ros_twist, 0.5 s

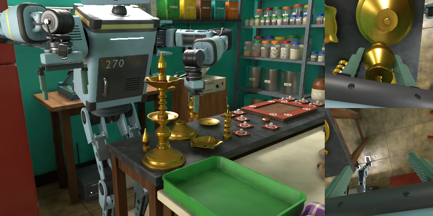R 477 -398 264, 0 0 -100, 0 -100 0, 110. L 446 140 119, 0 0 -100, -93 36 0, 55. Base. Camera 1362 -653 449, -79 55 -26, 57 82 -2

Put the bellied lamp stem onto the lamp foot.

right_twist: {linear: {x: 0.000, y: 0.000, z: 0.000}, angular: {x: 0.00, y: 0.00, z: 0.00}}
right_gripper: {position: 0.110}
left_twist: {linear: {x: -0.042, y: -0.095, z: 0.019}, angular: {x: -0.01, y: 0.00, z: 0.26}}
left_gripper: {position: 0.045}
cmd_vel: {linear: {x: 0.000, y: 0.000}, angular: {z: 0.000}}
